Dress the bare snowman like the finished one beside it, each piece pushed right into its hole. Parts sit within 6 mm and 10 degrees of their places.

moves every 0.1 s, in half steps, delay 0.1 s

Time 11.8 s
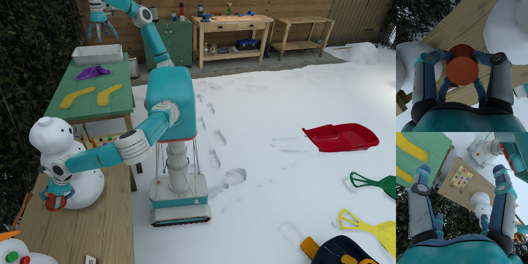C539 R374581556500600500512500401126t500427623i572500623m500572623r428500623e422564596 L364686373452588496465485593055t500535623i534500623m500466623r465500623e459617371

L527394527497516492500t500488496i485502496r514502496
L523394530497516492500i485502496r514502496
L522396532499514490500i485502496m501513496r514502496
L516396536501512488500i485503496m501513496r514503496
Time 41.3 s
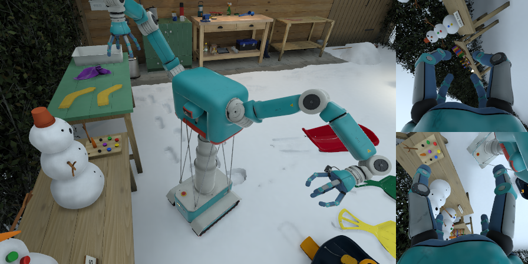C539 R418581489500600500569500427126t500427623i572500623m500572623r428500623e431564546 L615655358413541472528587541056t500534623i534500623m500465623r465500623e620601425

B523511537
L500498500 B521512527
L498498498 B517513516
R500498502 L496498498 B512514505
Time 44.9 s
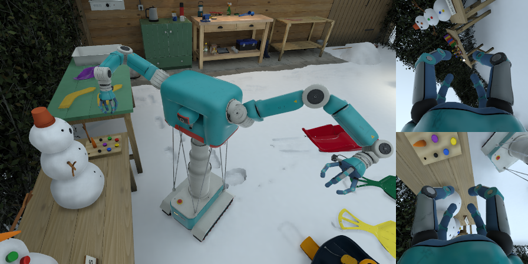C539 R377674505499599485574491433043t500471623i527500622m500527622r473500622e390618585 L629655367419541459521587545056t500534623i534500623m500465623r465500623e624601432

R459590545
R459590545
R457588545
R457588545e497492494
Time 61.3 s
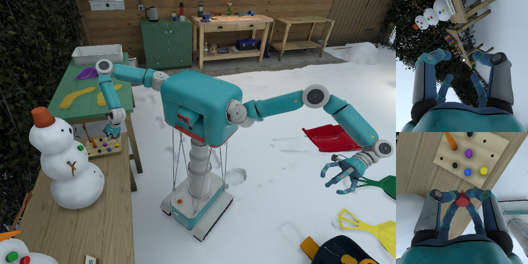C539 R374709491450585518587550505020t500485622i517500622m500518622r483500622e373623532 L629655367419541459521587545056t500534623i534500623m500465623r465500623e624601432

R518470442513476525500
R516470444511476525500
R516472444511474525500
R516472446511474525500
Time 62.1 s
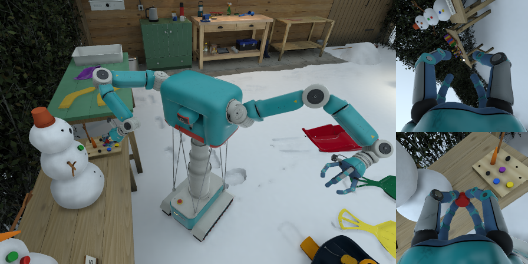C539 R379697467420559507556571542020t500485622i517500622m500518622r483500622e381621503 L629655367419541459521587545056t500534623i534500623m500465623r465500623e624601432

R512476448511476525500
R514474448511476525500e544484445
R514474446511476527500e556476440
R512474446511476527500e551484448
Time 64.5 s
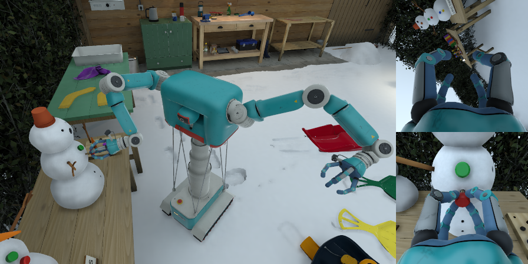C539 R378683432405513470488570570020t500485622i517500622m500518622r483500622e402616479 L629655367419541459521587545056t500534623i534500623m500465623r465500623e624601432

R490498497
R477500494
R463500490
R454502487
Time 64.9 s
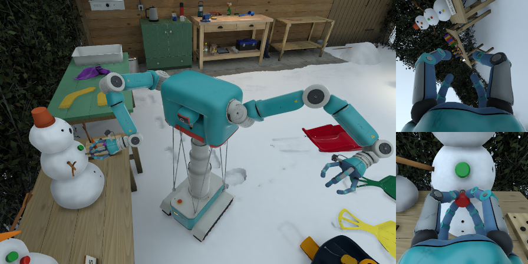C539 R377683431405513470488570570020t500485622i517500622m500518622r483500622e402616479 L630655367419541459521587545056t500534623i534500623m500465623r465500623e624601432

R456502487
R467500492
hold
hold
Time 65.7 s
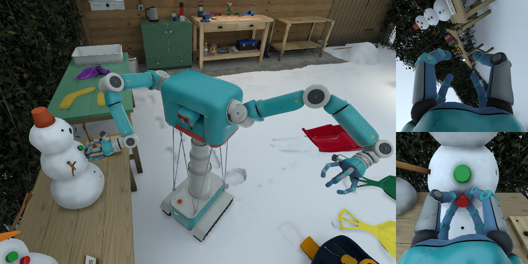C539 R372683430405513471488570570020t500484622i517500622m500518622r483500622e401617480 L630655367419541459521587545056t500534623i534500623m500465623r465500623e624601432

Rt500498500i502500500m500502500r498500500
Rt500497500i503500500m500502500r497500500
R502498502t500491500i508500500m500507500r492500500
R521496508500502498500t500487500i512500501m500511500r490500500
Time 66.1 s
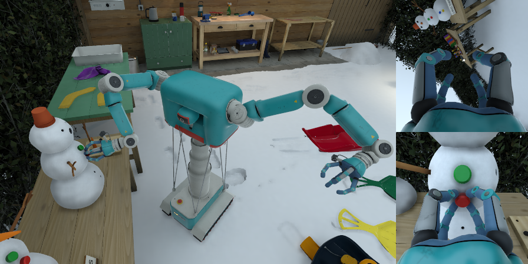C539 R372683430405513471488570570027t500481622i520500622m500522622r479500623e401617480 L629655367419541459521587545056t500534623i534500623m500465623r465500623e624601432

R542494517499504494500t500490500m500509500r492500500
R548500531496506486500t500496500i505500500m500504500
R539512542494510479500i501500500
R524524550493516473500
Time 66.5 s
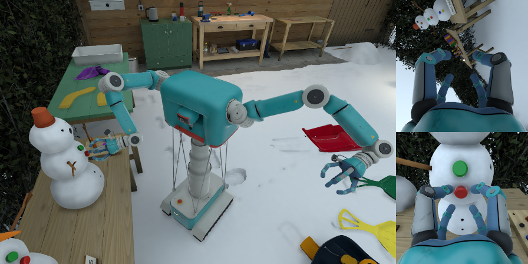C539 R379683433405517473493572570047t500470623i530500623m500530622r471500623e401616480 L629655367419541459521587545056t500534623i534500623m500465623r465500623e624601432

R512530553493520469500
R504530554493520469500
R498530553493520469500
R494532551493522469500e466502538
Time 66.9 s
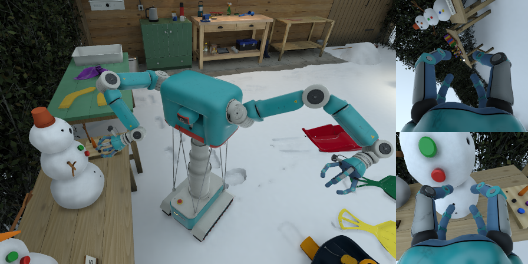C539 R382691446409539485521574564047t500470623i530500623m500530622r470500623e393617488 L629655367419541459521587545056t500534623i534500623m500465623r465500623e624601432

R489530547491522469500
R487530546491522469500
R485530548493522469500
R485528546493522469500
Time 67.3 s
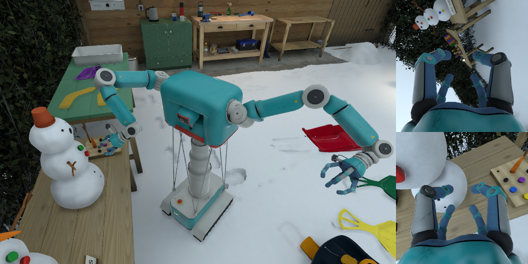C539 R380698455418557494545571555047t500470623i530500623m500530622r470500623e387618495 L629655367419541459521587545056t500534623i534500623m500465623r465500623e624601432

R485530546491524471500
R483530546491524471500
R479530547491524471500
R477530549491524471500
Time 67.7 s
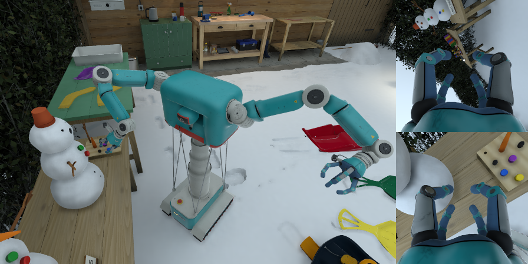C539 R377706467434575504571559538047t500470623i530500623m500530622r470500623e378620511 L629655367419541459521587545056t500534623i534500623m500465623r465500623e624601432

R477532549491522471500
R477534549491522471500
R475534549491524471500
R473536551491524471500
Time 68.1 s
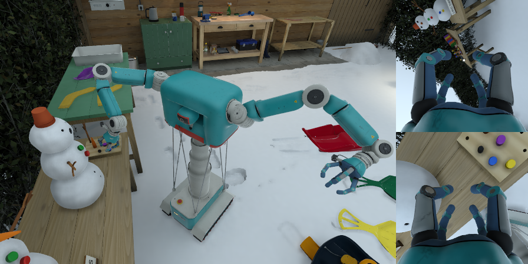C539 R373713476451587508586546523047t500470623i530500623m500530622r470500623e374622523 L629655367419541459521587545056t500534623i534500623m500465623r465500623e624601432

R472538553491524471500
R468540558489524473500
R466544560489526473500
R463550564489526473500
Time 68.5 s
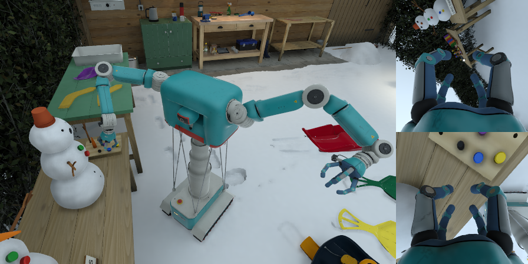C539 R366724489475596508597525501047t500470623i530500623m500530622r470500623e372626542 L629655367419541459521587545056t500534623i534500623m500465623r465500623e624601432

R461554567489524473500e502518552
R461556567489522477500e502520538
R464558558490520481500
R476554539492514487500
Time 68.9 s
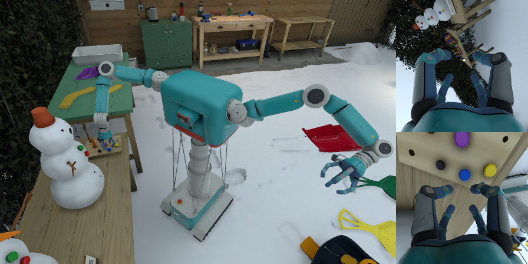C539 R358736503494600502598506482047t500470623i530500623m500530622r470500623e372631551 L629655367419541459521587545056t500534623i534500623m500465623r465500623e624602432

R488544517495508492500
R498540504500504496500
R502536500
R502522500
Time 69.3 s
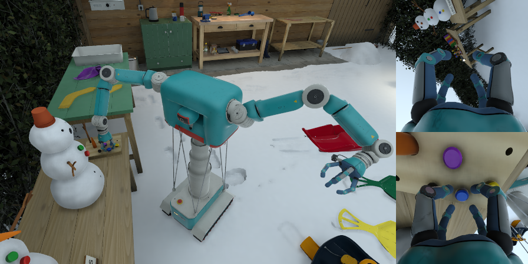C539 R356746507500600500597500477047t500470623i530500623m500530622r470500623e371637549 L629655367419541459521587545056t500534623i534500623m500465623r465500623e624601432

hold
hold
hold
hold
Rt500507500i492500500m500493500r508500500
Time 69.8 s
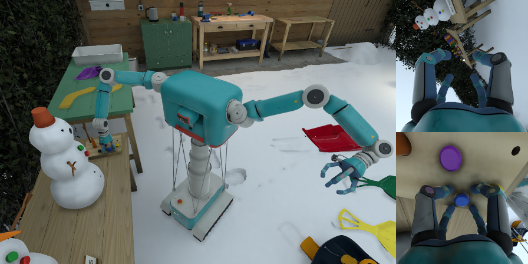C539 R356748507500600500597500477047t500470623i530500623m500530622r470500623e371638549 L629655367419541459521587545056t500534623i534500623m500465623r465500623e624601432

Rt500511500i489500500m500490500r511500500
Rt500511500i489500500m500490500r511500500
Rt500510500i489500500m500489500r511500500
Rt500504500i495500500m500491500r505500500
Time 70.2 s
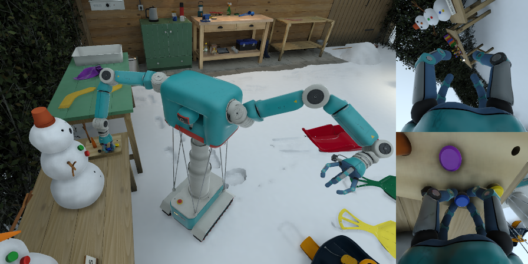C539 R356748507500600500597500477025t500482623i519500623m500520623r480500624e371638549 L629655367419541459521587545056t500534623i534500623m500465623r465500623e624601432

R500498500t500501500i498500499m500499500r502500499
Rt500512493i481500489m500483490r519500489
Rt500524485i467500476m500468477r534500476
Rt500530478i460500465m500461466r540500465
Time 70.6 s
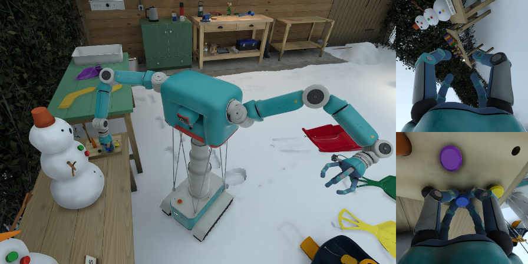C539 R356748507500600500597500477022t500483623i518500623m500519623r482500623e371638549 L629655367419541459521587545056t500534623i534500623m500465623r465500623e624601432

Rt500528479i461500466
R500486500i461500467
R500466500
R502448498498500502500m500461467
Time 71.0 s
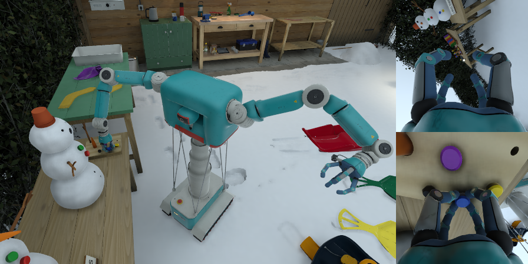C539 R356745507500600500597500477021t500485621i517500622m500519622r483500622e372636550 L629655367419541459521587545056t500534623i534500623m500465623r465500623e624601432

R504438496496498504500
R514436480495498513500e508458517
R530436458494498523500
R539440435491498529500
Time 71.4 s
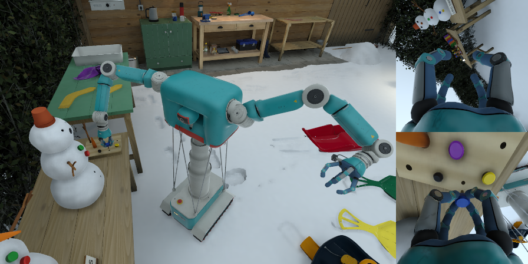C539 R359732502490599497597509478021t500485621i517500622m500519622r483500622e373628554 L629655367419541459521587545056t500534623i534500623m500465623r465500623e624601432

R544448423489498531500
R545454415487498532500
R542458409487500532500
R540460407488500534500
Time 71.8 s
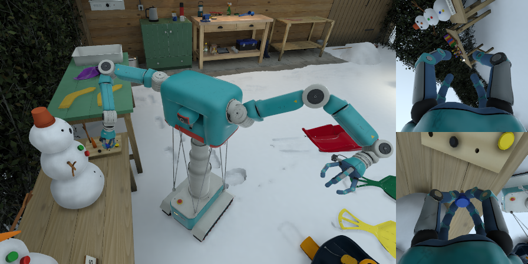C539 R367723486470595489594527478021t500485621i517500622m500519622r483500622e373627548 L629655367419541459521587545056t500534623i534500623m500465623r465500623e624601432

R540462407488500534500
R540466407490502533500
R538468407490502533500e513516384
R536470405488502534500e523512381
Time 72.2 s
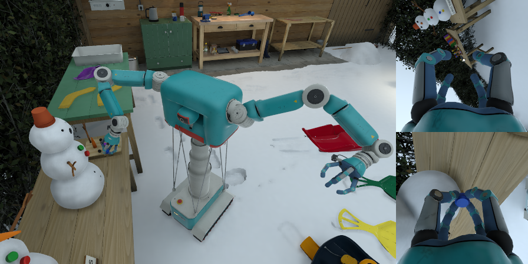C539 R375716466447583482584548475021t500485621i517500622m500519622r483500622e372630529 L629655367419541459521587545056t500534623i534500623m500465623r465500623e624601432

R532470404488502534500e531516384
R530474404489502531500
R526478407493502527500
R519482419492502523500
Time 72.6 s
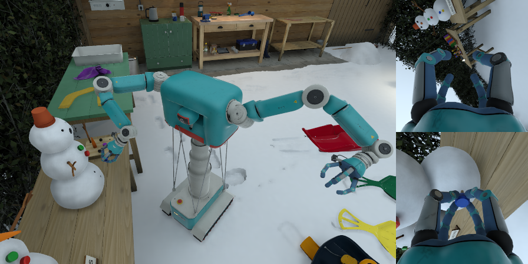C539 R381709442427565477568566469021t500485621i517500622m500519622r483500622e381634500 L629655367419541459521587545056t500534623i534500623m500465623r465500623e623602432

R508492441494502517500t500526481i462501468m500461466r539501467
R498500466497502510500
R498500486498500504500
hold
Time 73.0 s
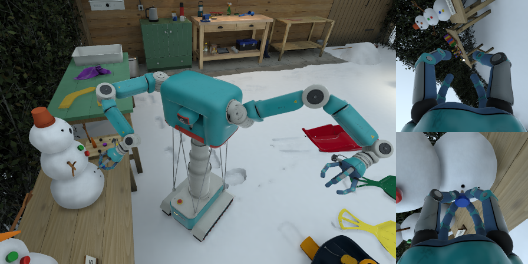C539 R382708433422557476562571466021t500485621i517500622m500519622r483500622e386637492 L629655367419541459521587545056t500534623i534500623m500465623r465500623e623602432

hold
hold
R490506499
R481514496
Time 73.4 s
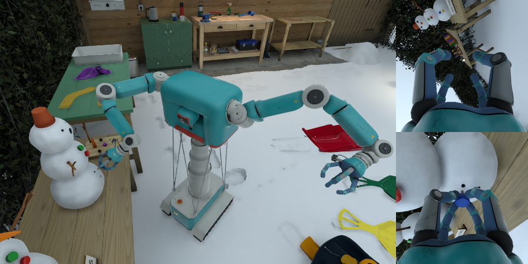C539 R382708433422557476562570466021t500485621i517500622m500519622r483500622e386637492 L629655367419541459521587545056t500534623i534500623m500465623r465500623e623602432

R479514496i462501468r539501466
R483512496i462501468r539501466
R485510496i462501468r539501467
R488508497i462501468r539501466
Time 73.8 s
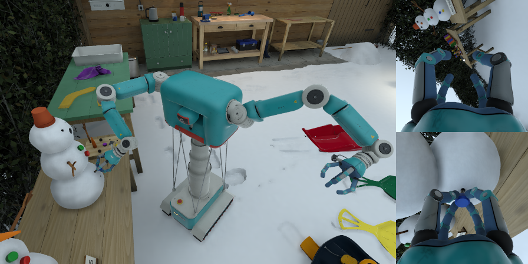C539 R377712432422557476562570466021t500485621i517500622m500519622r483500622e385639493 L629655367419541459521587545056t500534623i534500623m500465623r465500623e623602432

R492502499i462501468r539501466
Ri462501468r539501467
Ri462502469r539502467
Ri462502469r539502467
R492502497i462502469r539502467
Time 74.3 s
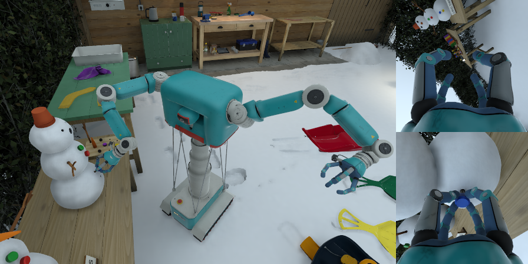C539 R377712432422557476562570466021t500485621i517500622m500519622r483500622e385639493 L629655367419541459521587545056t500534623i534500623m500465623r465500623e624602432

R481510494i462502469r539502467
R469520491i462502469r539502467
R463526490i462502469r539502467
R463526490i462502469r539502467
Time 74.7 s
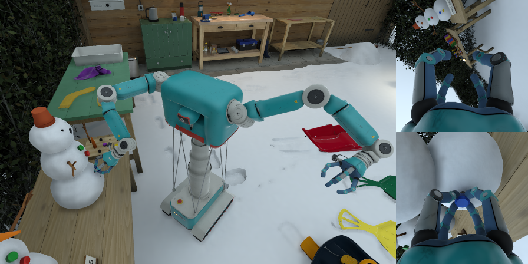C539 R374715431422557476562570466020t500484621i517500622m500518622r483500622e385641493 L630655367419541459521587545056t500534623i534500623m500465623r465500623e624602432

R471518491i462502469r539502467
Ri462502468r539502467
Rt500527480i461500467m500462468
hold
R485508496t500521486i468500477m500469478r532500477
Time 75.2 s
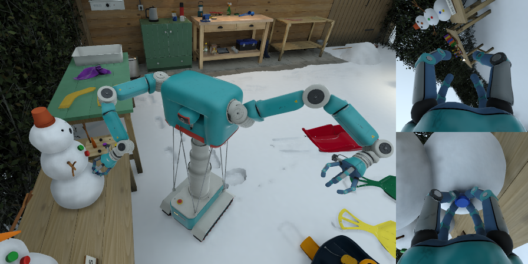C539 R372716431422557476562571466020t500484621i517500622m500518622r483500622e385642493 L630655367419541459521587545056t500534623i534500623m500465623r465500623e624602432

R492502497t500508496i487500494m500488494r513500494
R498498500t500499500i500500501m500500501r499500500
R500498500t500498500i501500500m500501500r498500500
Rt500497500i502500500m500502500r498500500
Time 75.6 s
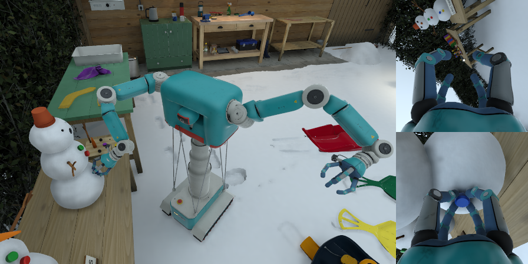C539 R373716431422557476562570466024t500482622i518500622m500520623r481500623e385642493 L629655367419541459521587545056t500534623i534500623m500465623r465500623e623602432

R498498500t500497500i503500500m500503500r497500500
R502496502t500490500i511500500m500510500r490500500
R517484506t500491501i513500501r488500500
R532474515502498498500t500493501i510500501m500506500r492500500
R536474536507494493500i503500501r497500501e491468513
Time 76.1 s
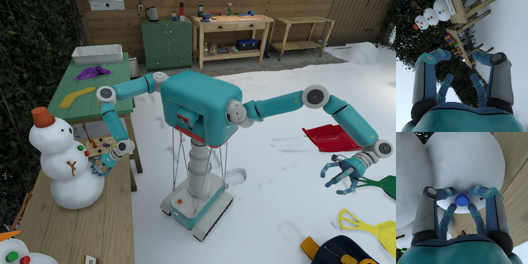C539 R375714431422557476562570466043t500473622i529500623m500529623r471500623e385640494 L629655366419541459521587545056t500534623i534500623m500465623r465500623e623602432

R531484559515488486500
R517498583518484482500i499500500
R503512598520482480500
R494520605520480478500
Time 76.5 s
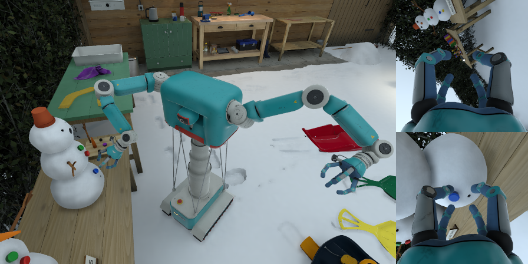C539 R380712443429566475571567477045t500471623i530500623m500530623r470500623e380634501 L629655366419541459521587545056t500534623i534500623m500465623r465500623e623602432

R487524604519480476500
R483526600519478476500
R481526599519478476500
R480526593519478476500e492472593
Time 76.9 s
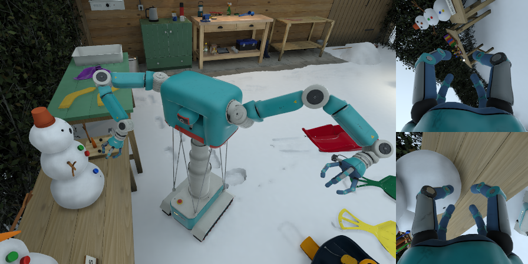C539 R378719468448582477584554501045t500471623i530500623m500530623r470500623e372629528 L629655367419541459521587545056t500534623i534500623m500465623r465500623e623602432

R480526589519478476500e500476587
R479526585519478476500e504482576
R479530585519478476500e506492576
R477528581517478476500e508498576
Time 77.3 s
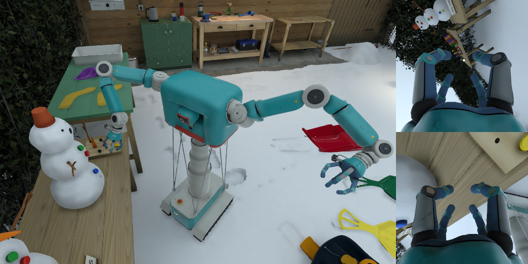C539 R374725485465592482590538520045t500471623i530500623m500530623r470500623e372625542 L629655367419541459521587545056t500534623i534500623m500465623r465500623e624601432

R477530583518478478500e510504569
R475532583518476478500e510510557
R475536583518476478500e509512543
R474538577516478478500
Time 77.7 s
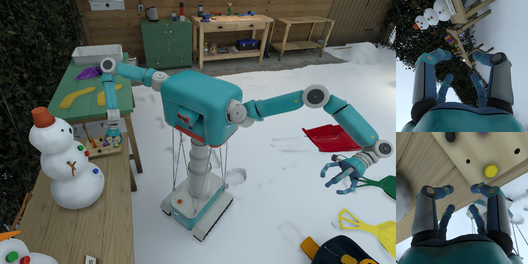C539 R370732503485598490591518538045t500471623i530500623m500530623r470500623e374626557 L629655367419541459521587545056t500534623i534500623m500465623r465500623e624601432

R479540567512480483500
R487542542509486489500e496526502
R496542519505492493500
R501540506504496496500
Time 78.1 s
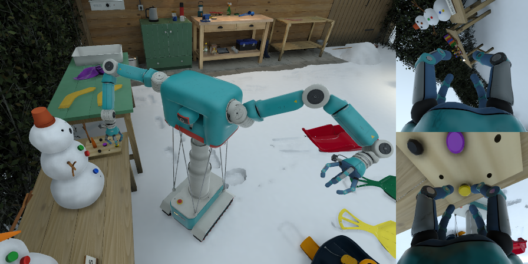C539 R366741517499600498586502551045t500471623i530500623m500530623r470500623e375629560 L629655367419541459521587545056t500534623i534500623m500465623r465500623e624601432

R500534500
R502520500
hold
hold
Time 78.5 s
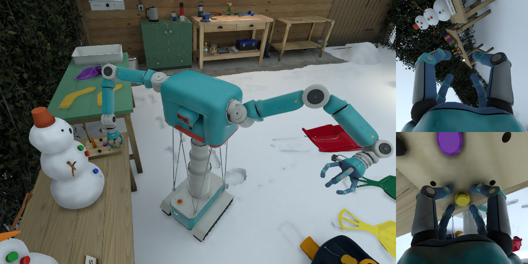C539 R366748517501600500585499552045t500471623i530500623m500530623r470500623e373634556 L629655367419541459521587545056t500534623i534500623m500465623r465500623e624601432

Rt500504500i496500500m500497500r505500499
Rt500511500i488500500m500489500r513500499
Rt500512500i488500500r513500500
Rt500511500i488500500m500489500r512500500
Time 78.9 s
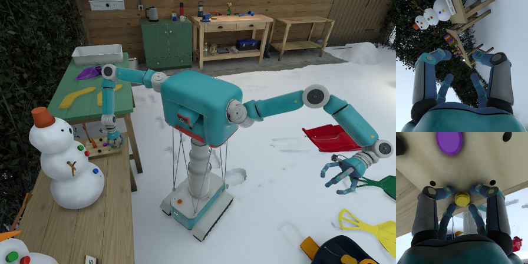C539 R366748517500600500585500552038t500475623i526500623m500527623r474500623e373634556 L629655367419541459521587545056t500534623i534500623m500465623r465500623e624601432

Rt500505500i494500500m500495500r505500500
Rt500505498i492500496m500493497r508500496
Rt500517490i475500484m500476485r525500484
Rt500526481i463500470m500464472r537500470
R500494500t500528478i461500466m500462468r539500466
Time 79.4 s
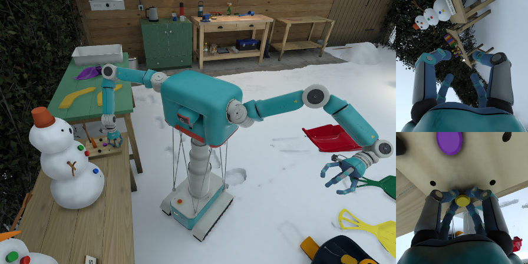C539 R366748517500600500585500553022t500484623i518500623m500519623r483500623e373634556 L629655367419541459521587545056t500534623i534500623m500465623r465500623e624601432

R500476500i461500466m500462468r539500466
R500456500500500502500
R502448498500500504500
R507450489501498506500
